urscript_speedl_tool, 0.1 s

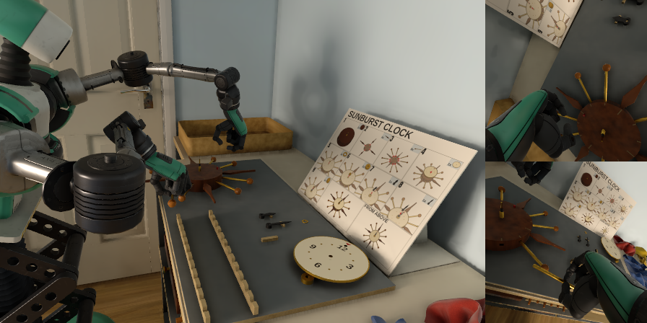R -167 396 794, 0 100 7, 100 -1 9, 0, tips 17 36 106, 19 54 108, 7 45 63, -10 43 56, -22 42 51. L -53 331 1031, -52 83 20, -85 -51 -12, 7, tips 17 -31 107, 18 -63 108, 7 -44 74, -10 -40 66, -21 -39 60. Base. Camera 457, 1 34 94, 100 -3 0

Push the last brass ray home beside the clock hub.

speedl(in_tool([0.117, -0.101, 0.005, -0.12, 0.09, 1.18]), a=5) # right
rq_move(255) # right
set_thumb([0.000, 0.000, 0.000]) # right
set_index([0.000, 0.000, 0.000]) # right
set_middle([0.000, 0.000, 0.000]) # right
set_ring([0.000, 0.000, 0.000]) # right
set_little([0.000, 0.000, 0.000]) # right
speedl(in_tool([0.000, 0.000, 0.000, 0.00, 0.00, 0.00]), a=5) # left
rq_move(234) # left
set_thumb([0.000, 0.000, 0.000]) # left
set_index([0.000, 0.000, 0.000]) # left
set_middle([0.000, 0.000, 0.000]) # left
set_ring([0.000, 0.000, 0.000]) # left
set_little([0.000, 0.000, 0.000]) # left
set_base([0.000, 0.000, 0.00])
